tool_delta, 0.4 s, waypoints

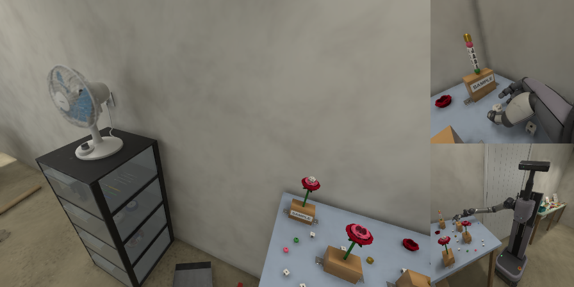R 636 563 202, 3 57 82, 100 0 -3, 19, tips 13 17 104, 13 62 105, 5 36 63, -8 34 56. Base. Camera 1387, 0 50 87, 100 0 0

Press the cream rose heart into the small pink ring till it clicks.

R486506515500500500494t500505500i500495500m500501500r500500500
